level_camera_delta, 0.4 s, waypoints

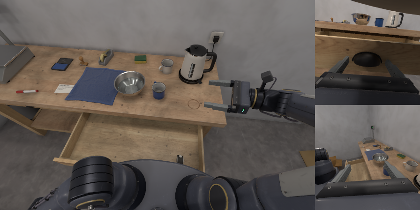R 192 388 318, -91 21 34, 35 1 94, 102. L -158 836 88, 12 8 99, 99 0 -12, 110. Camera 883, 0 83 56, 100 0 0

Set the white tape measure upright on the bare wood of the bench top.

R493604467496489478500 L499500495500500500500
